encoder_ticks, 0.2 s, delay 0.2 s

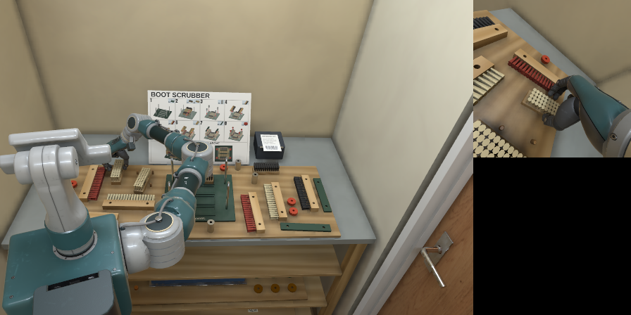R joints 81 33 -88 61 115 -59 -55, 663 -103 55, 0 0 -100, 29 96 0, 41, tips 15 19 124, 24 75 125, 6 75 126, -10 40 66, -22 39 60. Torso joints 684. Base. Camera -437 -106 996, 70 -32 -64, -36 -93 7
2972,2425,1043,2737,3354,1371,1419,41,15,19,124,24,75,125,6,75,126,-10,40,66,-22,39,60,684,0,0,2048

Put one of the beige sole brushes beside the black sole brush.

2973,2425,1043,2738,3354,1371,1419,28,15,24,124,24,66,125,6,70,125,-10,40,66,-21,39,60,684,0,0,2048
